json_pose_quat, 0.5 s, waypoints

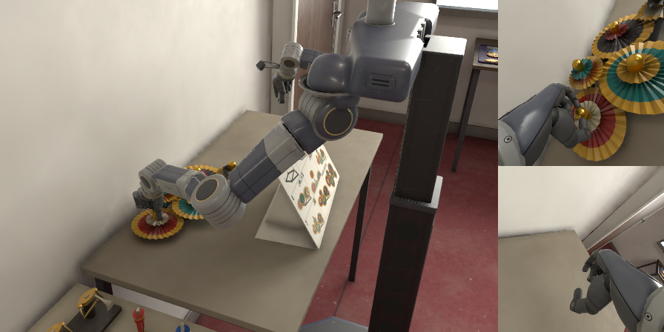R 438 -480 1001, -1 1 -100, 53 -85 -1, 22, tips 17 21 106, 17 73 107, 7 43 74, -10 40 66, -21 39 60. L 590 155 850, 0 1 -100, -76 65 1, 12, tips 18 -29 106, 18 -66 107, 7 -45 63, -10 -43 56, -22 -42 51. Base. Camera -148 1166 1735, 34 -79 -50, -92 -40 0
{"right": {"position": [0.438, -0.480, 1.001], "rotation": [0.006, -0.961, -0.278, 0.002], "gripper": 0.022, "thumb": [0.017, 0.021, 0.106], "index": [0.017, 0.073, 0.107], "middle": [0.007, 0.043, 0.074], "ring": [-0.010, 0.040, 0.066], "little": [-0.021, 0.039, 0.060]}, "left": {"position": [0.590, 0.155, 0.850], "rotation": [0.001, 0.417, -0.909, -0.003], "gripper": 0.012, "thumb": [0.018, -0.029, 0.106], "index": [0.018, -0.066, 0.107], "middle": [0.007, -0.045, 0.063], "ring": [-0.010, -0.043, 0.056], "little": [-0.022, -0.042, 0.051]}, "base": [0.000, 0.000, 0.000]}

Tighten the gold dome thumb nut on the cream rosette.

{"right": {"position": [0.438, -0.479, 1.001], "middle": [0.007, 0.044, 0.073]}, "left": {"position": [0.592, 0.153, 0.849], "rotation": [0.003, 0.084, -0.996, -0.001], "gripper": 0.000, "thumb": [0.018, -0.036, 0.104], "index": [0.019, -0.060, 0.105], "middle": [0.007, -0.044, 0.064], "ring": [-0.010, -0.042, 0.056], "little": [-0.022, -0.042, 0.050]}}
